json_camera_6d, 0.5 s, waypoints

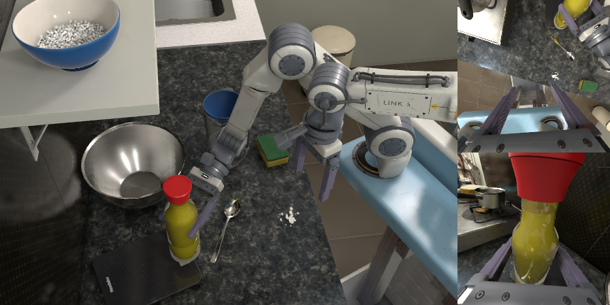R -119 167 1127, -52 81 -27, -83 -41 37, 74. L 165 56 975, 0 67 75, -50 -65 58, 74. Camera 1143, 0 -67 -74
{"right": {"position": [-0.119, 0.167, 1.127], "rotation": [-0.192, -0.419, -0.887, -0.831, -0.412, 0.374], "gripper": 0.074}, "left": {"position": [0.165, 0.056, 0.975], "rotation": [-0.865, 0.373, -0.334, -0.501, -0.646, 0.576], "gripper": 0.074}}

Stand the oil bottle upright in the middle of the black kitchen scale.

{"right": {"position": [-0.231, 0.196, 1.109], "rotation": [-0.250, -0.459, -0.852, -0.678, -0.546, 0.493], "gripper": 0.069}, "left": {"position": [0.166, 0.057, 0.975], "rotation": [-0.865, 0.374, -0.334, -0.501, -0.644, 0.578], "gripper": 0.074}}
